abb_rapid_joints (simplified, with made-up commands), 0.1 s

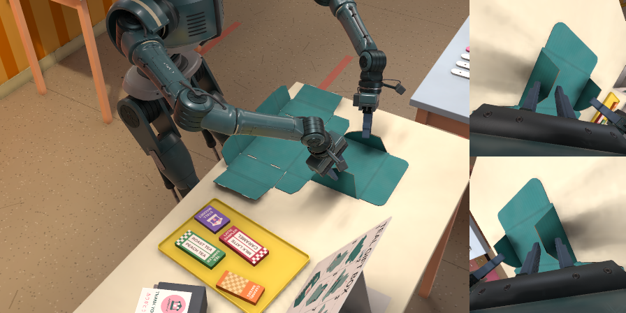R joints 78 27 -98 65 -80 48 -133, 610 -99 61, 22 42 -88, -20 -86 -46, 30. L joints 80 25 -102 63 104 -47 46, 613 88 62, 21 -42 -88, 20 -87 46, 30. Torso joints 378. Base. Camera 1030 -1201 1179, -42 61 -68, 84 55 -3
T_ROB_R: MoveAbsJ [78.1,27.2,-97.7,65.2,-79.9,48.1,-133.1], v10, fine, tool0;
T_ROB_R: g_MoveTo 29.8;
T_ROB_L: MoveAbsJ [80.3,24.9,-101.7,63.2,104.3,-47.0,45.8], v10, fine, tool0;
T_ROB_L: g_MoveTo 29.9;
Set_torso [377.7];
Set_base [0.0,0.0,0.0];

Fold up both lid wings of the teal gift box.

T_ROB_R: MoveAbsJ [76.6,24.2,-97.9,62.8,-80.6,46.6,-132.5], v150, fine, tool0;
T_ROB_R: g_MoveTo 29.5;
T_ROB_L: MoveAbsJ [78.5,21.9,-101.7,60.8,103.5,-45.4,46.4], v150, fine, tool0;
T_ROB_L: g_MoveTo 29.6;
Set_torso [378.6];
